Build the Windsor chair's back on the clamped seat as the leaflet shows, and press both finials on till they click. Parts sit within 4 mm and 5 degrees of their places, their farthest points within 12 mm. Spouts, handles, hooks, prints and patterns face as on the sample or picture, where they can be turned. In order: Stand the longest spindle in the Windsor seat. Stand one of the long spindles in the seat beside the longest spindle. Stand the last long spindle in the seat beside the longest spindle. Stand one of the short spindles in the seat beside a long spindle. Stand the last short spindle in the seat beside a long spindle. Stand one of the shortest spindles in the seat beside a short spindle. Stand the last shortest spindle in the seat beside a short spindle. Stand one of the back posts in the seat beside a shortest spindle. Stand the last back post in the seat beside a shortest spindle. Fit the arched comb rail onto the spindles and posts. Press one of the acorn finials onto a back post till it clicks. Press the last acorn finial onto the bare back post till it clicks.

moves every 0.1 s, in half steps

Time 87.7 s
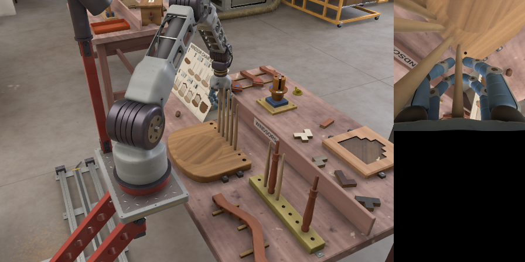C535 R528706598501600503404500527015t518483646i518515646m482509645r482491645e499578534

Rt501496500i500506500m500510501r500490501
Rm500506501r500494501
R500490500t500501500
R500474500t500501500m500502500r500498500
R500448500m500501500r500499500
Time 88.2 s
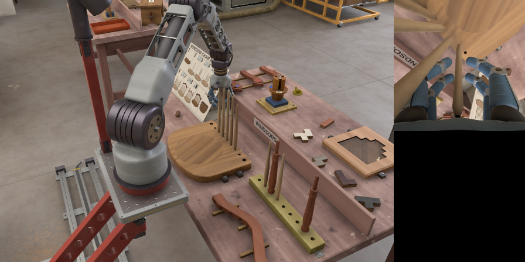C535 R528704598501600504404500527025t518479646i518520646m482519646r482481646e498577533

R500426500
R500406500
R501394499
R504390493
R510394479
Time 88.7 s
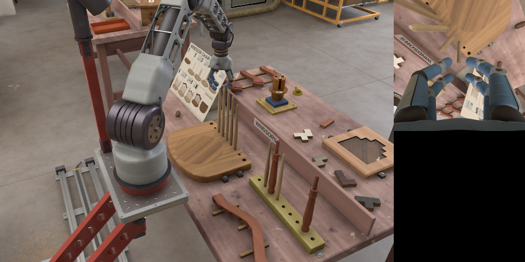C535 R528680598501600504404500527025t518480646i518521646m482520646r482480646e494565525

R521416456
R532450425
R542482404i500499500
R545496395
R546500397
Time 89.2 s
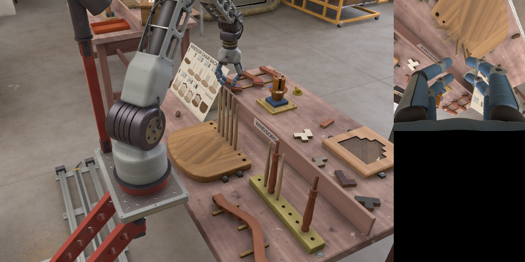C535 R537668579501600504404500527024t518480646i518520646m482520646r482480646e495553510

R546500397
R545500395
R544500397
R544500397
R546500397
